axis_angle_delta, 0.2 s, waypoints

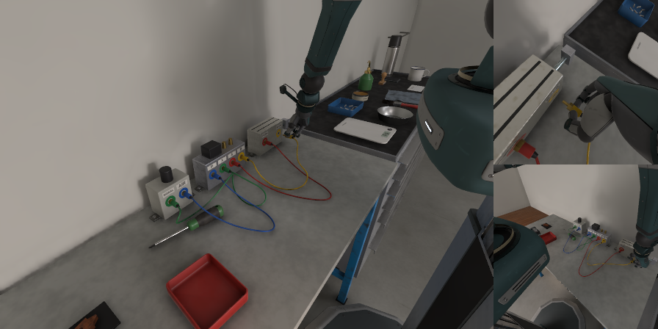R 473 -361 40, 36 42 -83, -19 -84 -51, 2, tips 20 34 106, 19 57 108, 7 45 62. Base. Camera 248 514 504, 35 -76 -54, -91 -41 -2

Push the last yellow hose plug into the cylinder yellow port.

position: 1.3 -0.4 0.0; rotation: -0.70 -0.72 0.00 3.5; gripper: 0.0; thumb: 0.1 0.9 -0.4; index: 0.1 -0.9 -0.5; middle: 0.0 0.0 0.0
base: 0.0 0.0 0.0
